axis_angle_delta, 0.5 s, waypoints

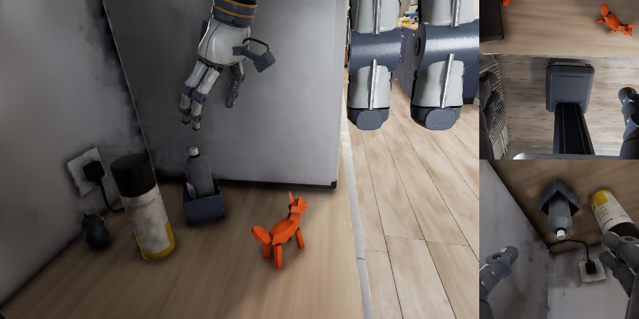R 755 -108 250, 40 -10 -91, 28 96 2, 89, tips 0 -54 145, 12 53 147, -12 52 147. L 534 129 353, 0 0 -100, 0 -100 0, 126, tips 0 75 145, 12 -74 147, -12 -74 147. Camera 560 319 384, 31 -83 -46, -95 -29 -12

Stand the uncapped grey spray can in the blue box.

done
